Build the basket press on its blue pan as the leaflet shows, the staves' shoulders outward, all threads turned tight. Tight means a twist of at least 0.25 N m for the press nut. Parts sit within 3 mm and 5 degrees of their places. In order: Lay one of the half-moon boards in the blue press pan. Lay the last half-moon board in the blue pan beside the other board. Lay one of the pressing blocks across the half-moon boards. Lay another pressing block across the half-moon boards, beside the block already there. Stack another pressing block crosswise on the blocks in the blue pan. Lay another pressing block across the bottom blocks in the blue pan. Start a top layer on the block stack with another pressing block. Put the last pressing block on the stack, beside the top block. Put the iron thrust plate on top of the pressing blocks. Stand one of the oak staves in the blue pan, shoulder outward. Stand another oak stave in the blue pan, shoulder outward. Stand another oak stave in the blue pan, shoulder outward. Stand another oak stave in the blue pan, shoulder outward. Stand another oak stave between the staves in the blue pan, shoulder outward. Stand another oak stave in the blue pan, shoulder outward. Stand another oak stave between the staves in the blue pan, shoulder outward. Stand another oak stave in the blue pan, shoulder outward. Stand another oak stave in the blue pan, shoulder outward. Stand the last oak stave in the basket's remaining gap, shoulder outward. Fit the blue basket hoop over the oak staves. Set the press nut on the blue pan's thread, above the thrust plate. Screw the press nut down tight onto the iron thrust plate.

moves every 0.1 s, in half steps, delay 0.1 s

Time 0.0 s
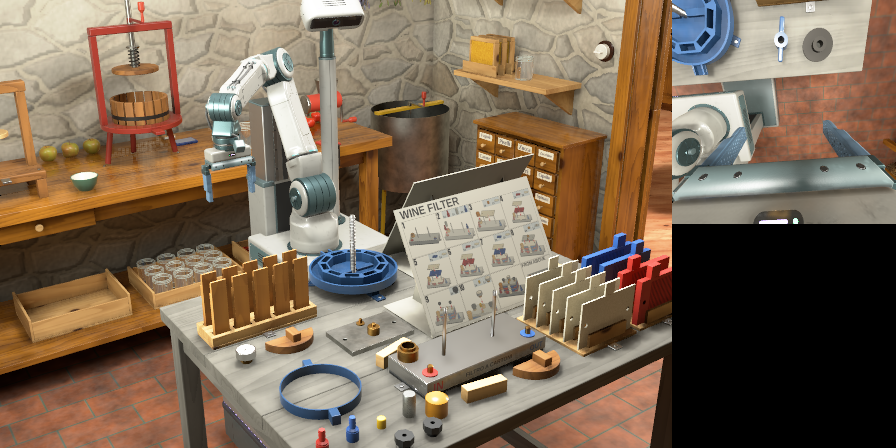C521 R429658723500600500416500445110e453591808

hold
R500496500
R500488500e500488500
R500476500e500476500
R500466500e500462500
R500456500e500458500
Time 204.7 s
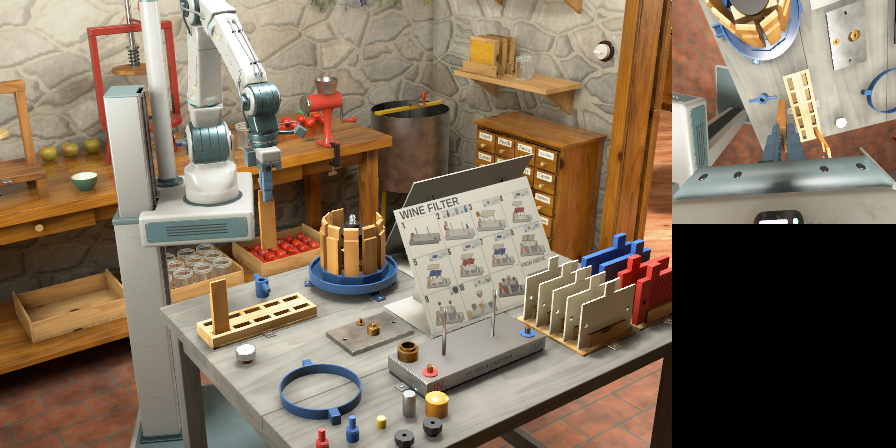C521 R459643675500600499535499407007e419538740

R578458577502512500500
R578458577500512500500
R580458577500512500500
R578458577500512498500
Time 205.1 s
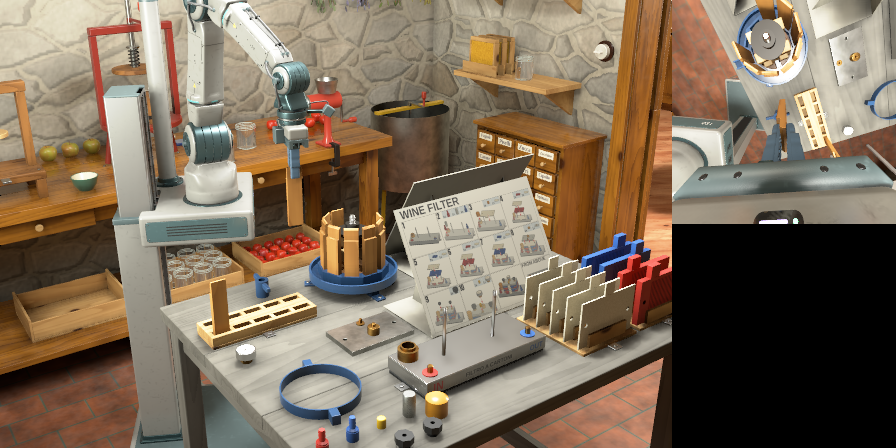C521 R477633693499600500527500404007e419537749

R578456575500512498500
R578458575500510500500
R580460577500510500500
R580468577502512500500
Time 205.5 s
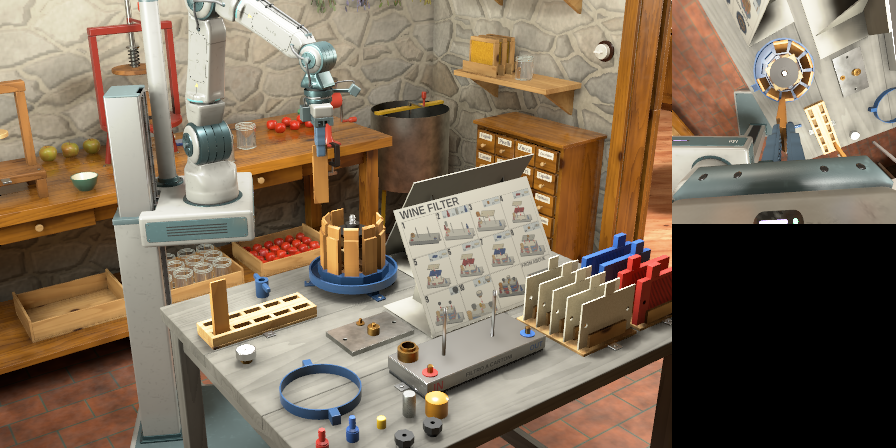C521 R490625706500600499520499402007e420537751

R576494575500516498500
R568528566500516498500
R547570545500516500500e540510464
R525598523502514500500e541514456
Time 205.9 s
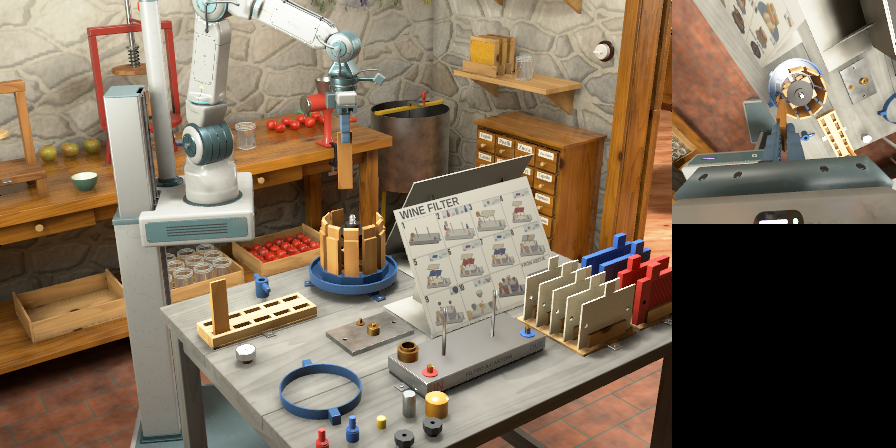C521 R505624721500600499510499401007e426538749

R508614504502514498500
R502616500500512498500
R500616500498512500500
R500614500500510500500
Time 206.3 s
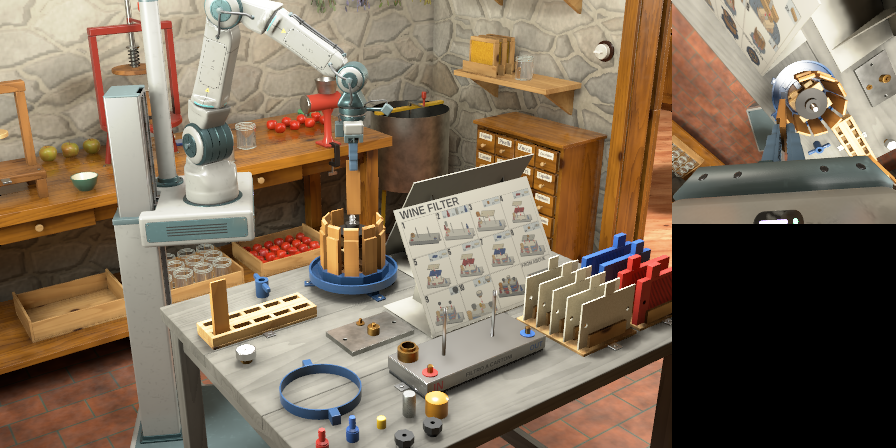C521 R509645724500600500501500400007e435541740

R498598500500508500500
R498576500500506498500
R498542502
R500516500
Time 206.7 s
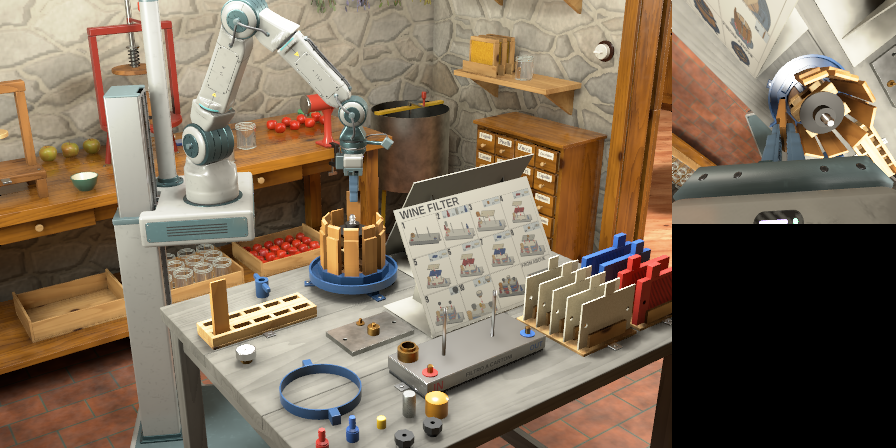C521 R509665724500600500495500400007e445546733

hold
hold
hold
R498512500
R498524500502502500500
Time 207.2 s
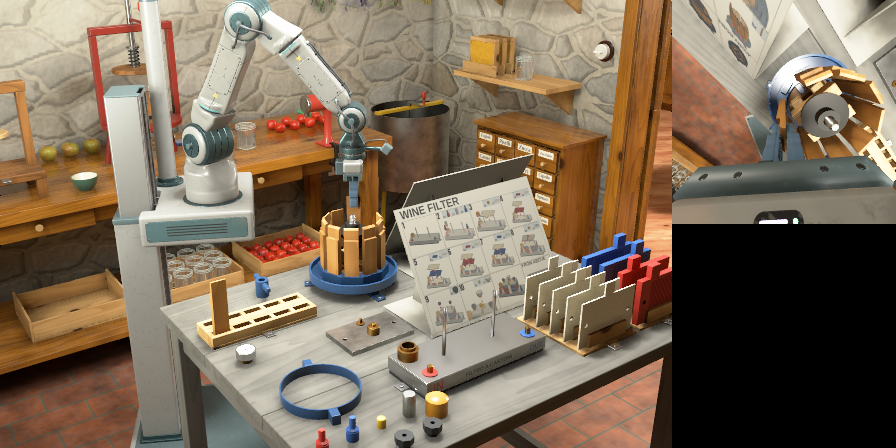C521 R509667724500600500494500400007e446547733

R498536500
R500534498
R500528500
R500516500
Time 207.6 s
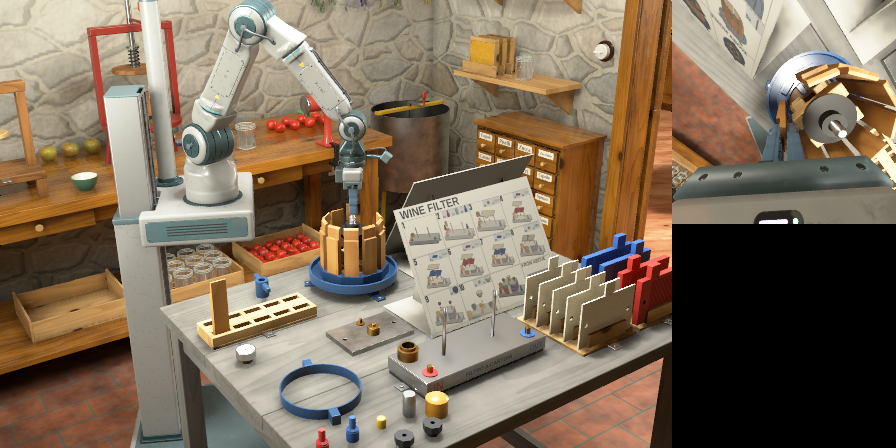C521 R508673724500600501493501400007e449549731

R500508500
hold
hold
R500502500500500500513
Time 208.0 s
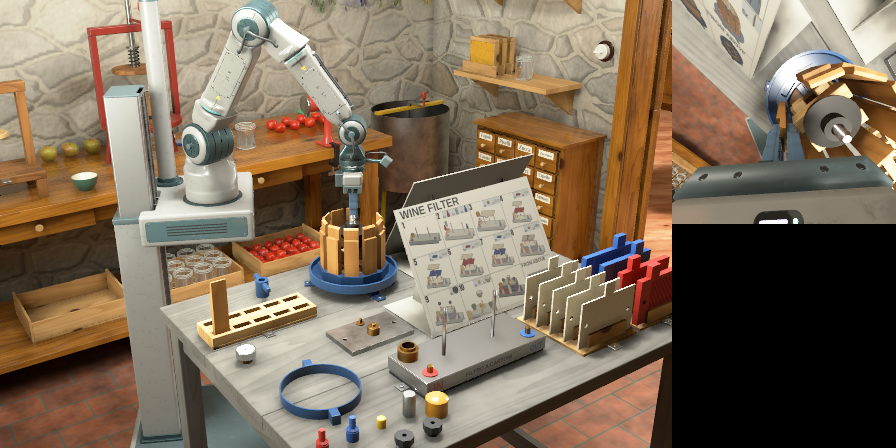C521 R508675724500600501493501400007e451550730

hold
hold
hold
R500486500
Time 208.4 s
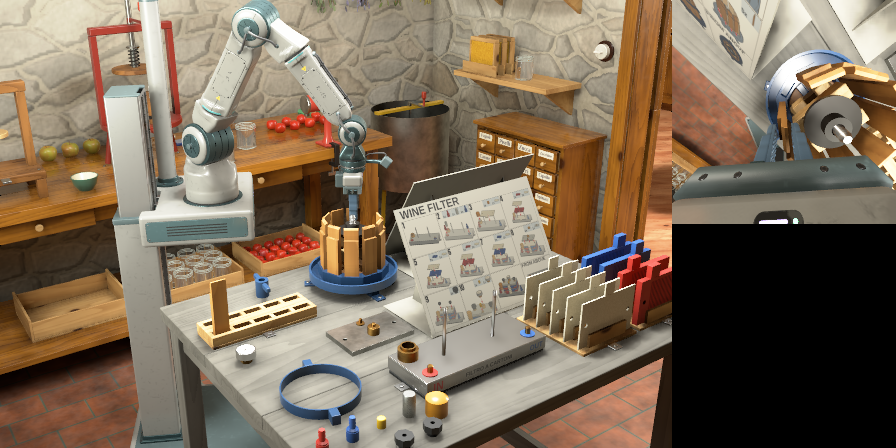C521 R508676724500600501493501400020e451550730

R500462500
R496436496500496500500
R491418489500492500500
R476420471500486500500
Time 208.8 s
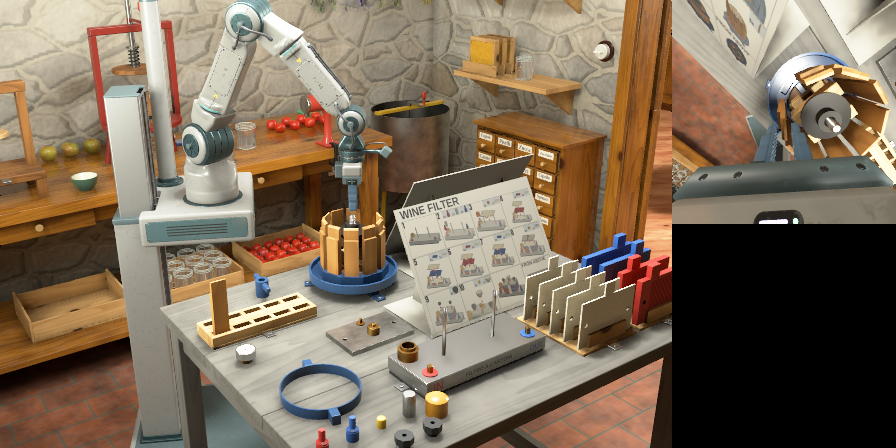C521 R508667724500600501495501400020e447547732

R455432447500482502500
R438454426500480502506
R431474416500480500500
R429492414500482500500e459492488
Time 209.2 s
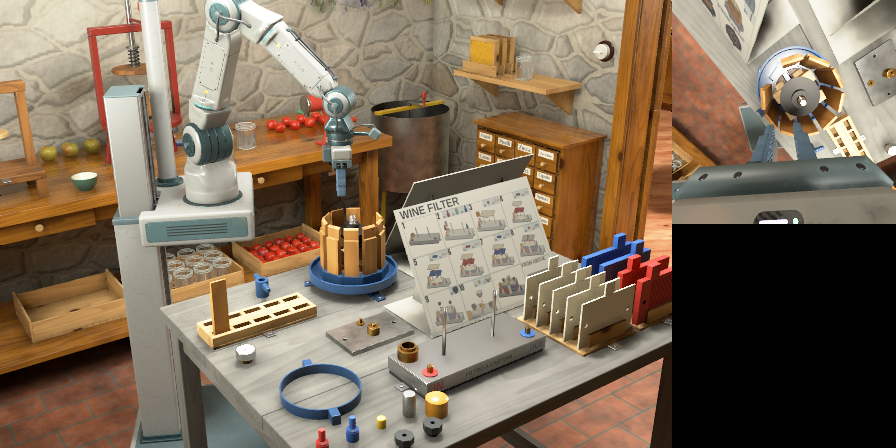C521 R497654710500600501509501400026e432541736

R427502414500484502500
R427508412500484502500
R427514412500484500500
R429516414500484500500
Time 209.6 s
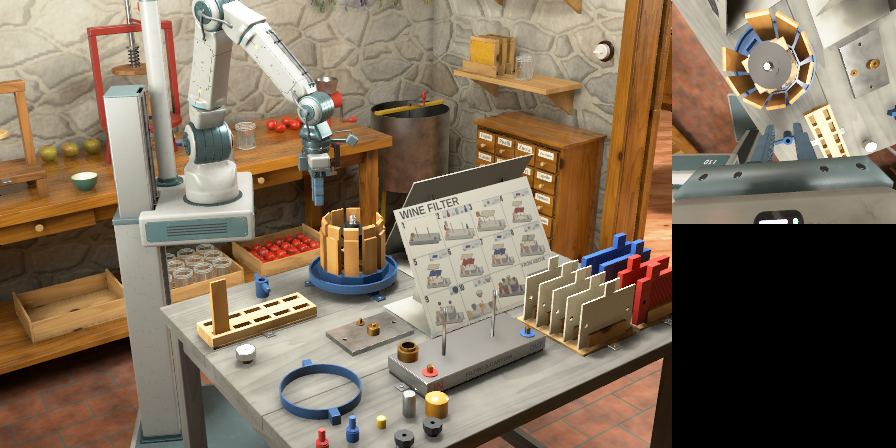C521 R484655695500600501519501402026e427541733

R429518414500486500500
R429520414500486500500
R429520414498486500500
R429520414498486500500
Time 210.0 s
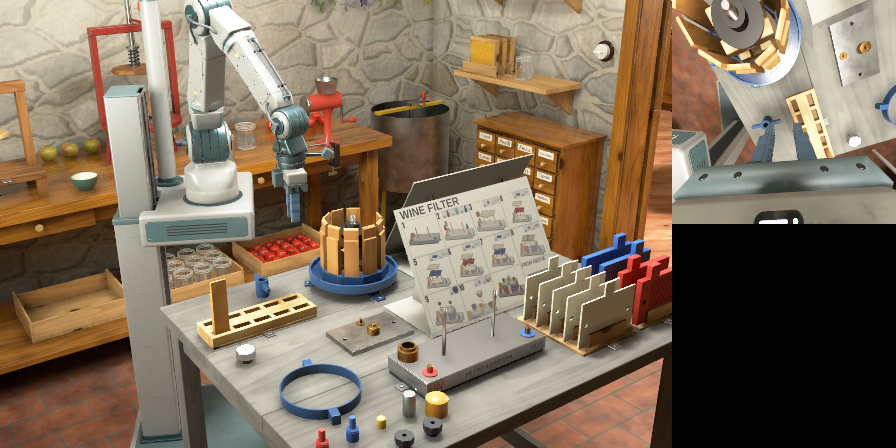C521 R470659677500600501529501404026e423542726

R429520414498486502500
R429522414500486502500e469524446
R429522414500486500500
R429520414500486500500
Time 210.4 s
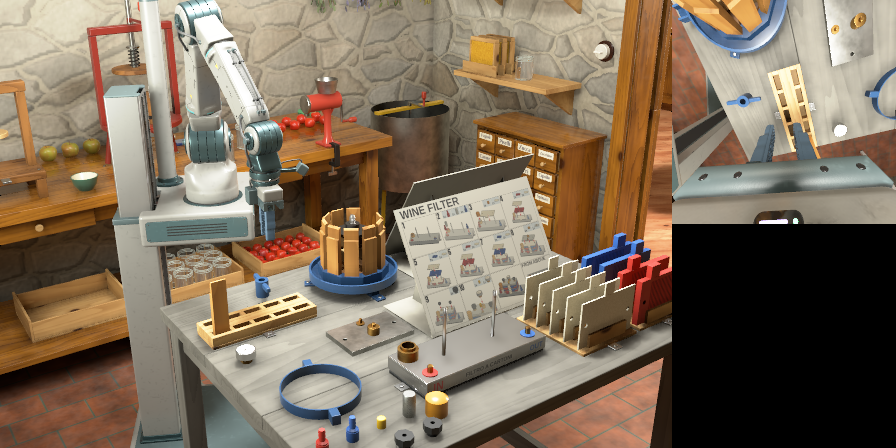C521 R456663660500600501538501408026e419546716

R429520414498486500500
R431520416498484500500
R429520414500484500500
R434518422500488500500
